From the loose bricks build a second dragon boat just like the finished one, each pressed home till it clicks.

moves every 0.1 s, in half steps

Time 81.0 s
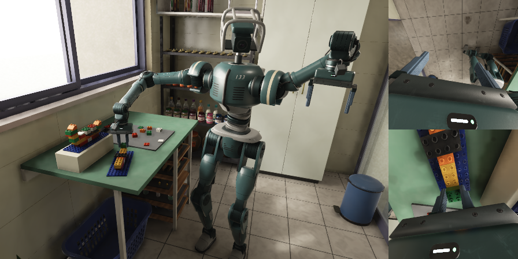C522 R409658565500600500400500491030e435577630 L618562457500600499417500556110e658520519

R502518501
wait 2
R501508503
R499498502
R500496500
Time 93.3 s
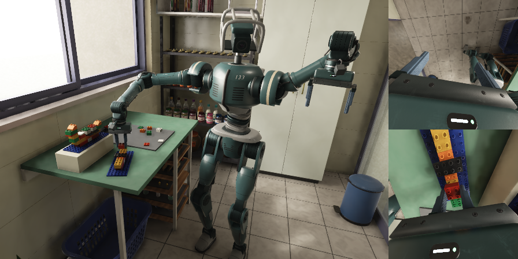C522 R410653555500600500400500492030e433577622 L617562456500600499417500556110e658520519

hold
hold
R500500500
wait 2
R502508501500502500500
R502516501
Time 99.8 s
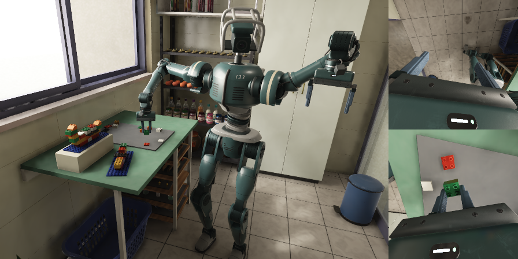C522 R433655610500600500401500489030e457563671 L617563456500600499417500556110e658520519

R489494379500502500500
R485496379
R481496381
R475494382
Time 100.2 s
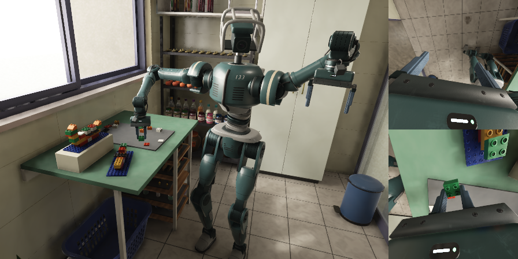C522 R430653581500600500400500490030e443570653 L617563456500600499417500556110e658520519

R471494382
R468496383e462520393
R467496384499502502500e469514388
R464494382e478510389
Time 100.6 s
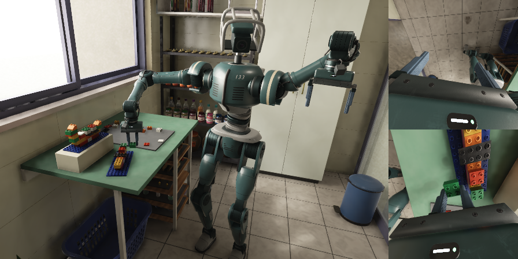C522 R424652559500600500400500491030e434575630 L617562456500600499417500556110e658520519

R464494382
R463494384
R464498385
R466504390501500503500
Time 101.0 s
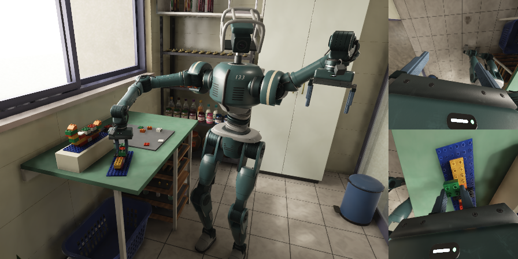C522 R416651531501600500400501492030e434578605 L617562456500600499417500556110e658520519

R473516416
R483526447
R490524478
R495514492
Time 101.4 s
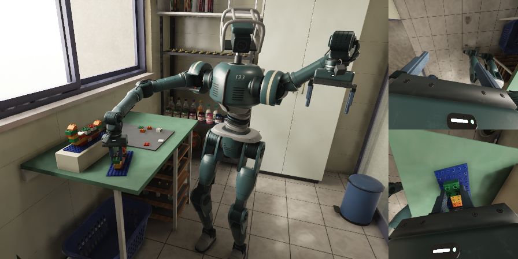C522 R413655521500600501400500492030e438582589 L617562456500600499417500556110e658520519

hold
hold
hold
R500504500
R500510500500502500500
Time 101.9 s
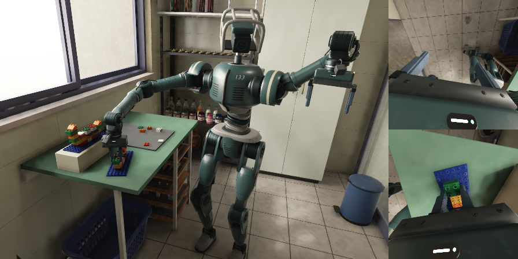C522 R413656521500600500400500492030e438582589 L617562456500600499417500556110e658520519

R501514498
R500514500
R502512501
R502516501
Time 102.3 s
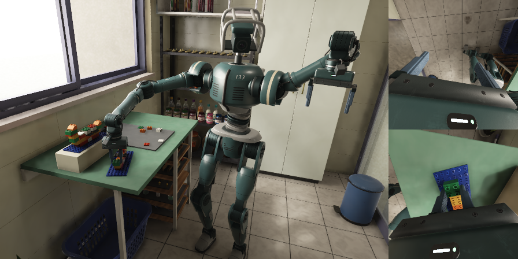C522 R413658521500600500400500493030e439583588 L618562457500600499417500556110e658520519

R501518503
hold
hold
R501508503
R499498502
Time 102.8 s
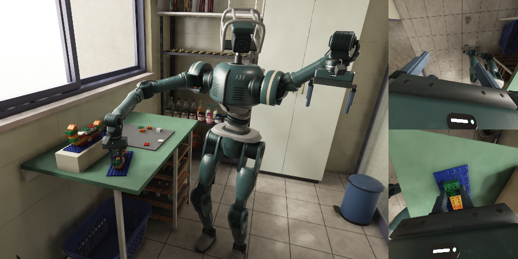C522 R413658521500600500400500493030e438583588 L618563457500600499417500556110e658520519

R499496502500498500500
R502496501
hold
R500498500
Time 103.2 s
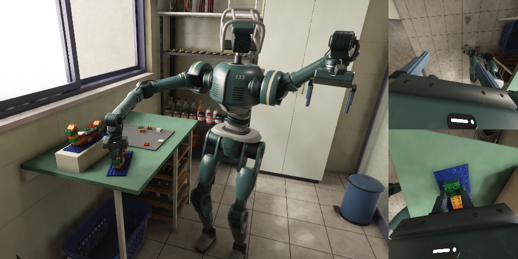C522 R413657521500600500400500492030e438583589 L617562457500600499417500556110e658520519

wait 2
R500500500
R500502500
R500506500
R500510500
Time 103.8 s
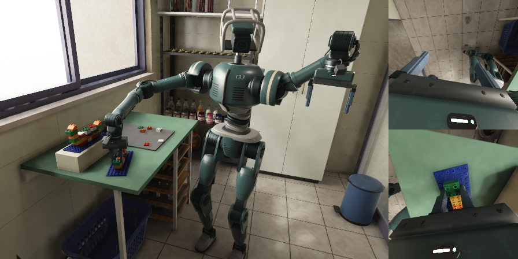C522 R413658521500600500400500492030e438583589 L617562456500600499417500556110e658520519

R500512500
R502514501
hold
R502510501
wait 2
R500504500
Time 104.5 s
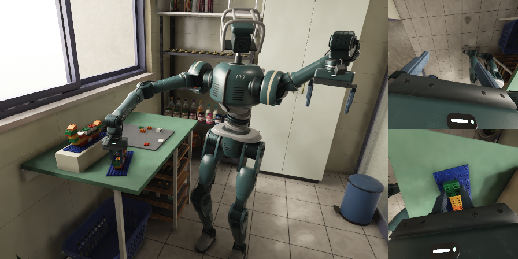C522 R413659521500600500400500492030e438584589 L618563457500600499417500556110e658520519

R500500500500500500511
hold
hold
hold
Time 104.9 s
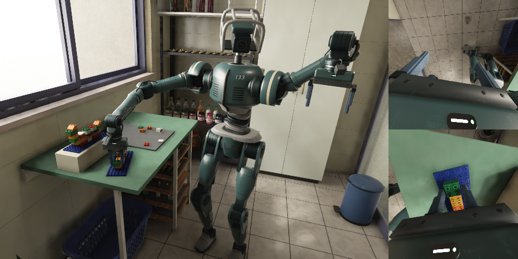C522 R413659521500600500400500492041e438584589 L617562456500600499417500556110e658520519

R499496502
R500474507
R501452522500502500500
R503454560500506500500
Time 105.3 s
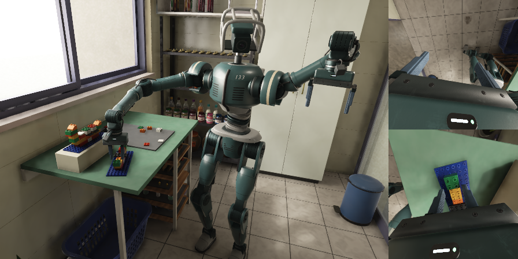C522 R413652525499600500400499493041e437581592 L617563456500600499417500556110e658520519

R506472599501510498500
R508490619501512498500
R510500623501512498503
R514506623501512498500
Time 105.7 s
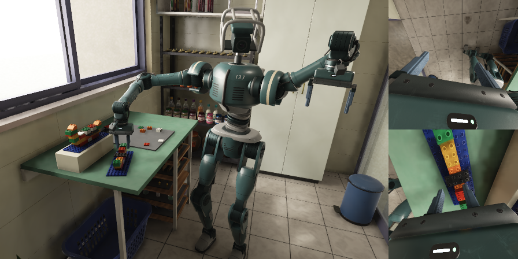C522 R414650546499600500400499500044e433577616 L617562457500600499417500556110e658520519

R519508624501512498500
R524508622501512498500
R526506619501512498500
R529506618501512498500
